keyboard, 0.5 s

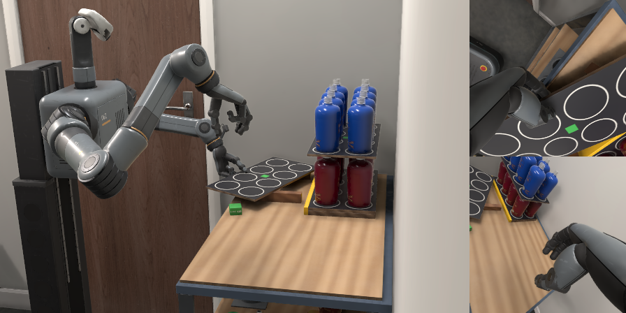R -28 422 1623, 0 100 -1, 92 0 38, 41, tips 17 18 124, 26 75 125, 6 75 125, -13 40 67. L 11 749 2237, 83 31 -46, 28 -95 -15, 2, tips 17 -38 123, 24 -56 125, 6 -57 124, -13 -40 62. Base. Camera 803, -1 29 96, 100 3 0

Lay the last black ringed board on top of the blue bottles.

L> a1 r9 k7 l14 x2 thumb 0 -1 -1 middle 0 -1 1 ring 0 -1 -4
